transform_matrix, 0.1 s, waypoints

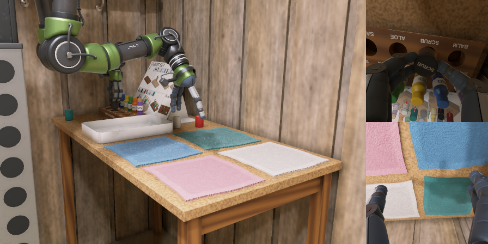R 399 -280 948, 17 0 -98, 0 100 0, 126, tips 0 -75 146, 12 74 147, -12 74 147. L 434 391 896, -7 -2 -100, -2 100 -2, 29, tips 0 23 145, 12 -23 146, -12 -23 146. Base. Camera -261 -1185 1167, 56 80 -22, 82 -58 1
right matrix: -0.985 -0.002 0.173 0.399 -0.002 1.000 0.000 -0.280 -0.173 -0.001 -0.985 0.948; gripper: 0.126; thumb: 0.000 -0.075 0.146; index: 0.012 0.074 0.147; middle: -0.012 0.074 0.147
left matrix: -0.998 -0.018 -0.066 0.434 -0.016 1.000 -0.019 0.391 0.066 -0.018 -0.998 0.896; gripper: 0.029; thumb: 0.000 0.023 0.145; index: 0.012 -0.023 0.146; middle: -0.012 -0.023 0.146
base: 0.000 0.000 0.000

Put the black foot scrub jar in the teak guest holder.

right matrix: -0.985 -0.002 0.173 0.399 -0.002 1.000 -0.002 -0.280 -0.173 -0.002 -0.985 0.948
left matrix: -0.998 -0.019 -0.062 0.438 -0.018 1.000 -0.016 0.393 0.063 -0.015 -0.998 0.894; gripper: 0.014; thumb: 0.000 0.011 0.141; index: 0.012 -0.013 0.143; middle: -0.012 -0.013 0.143
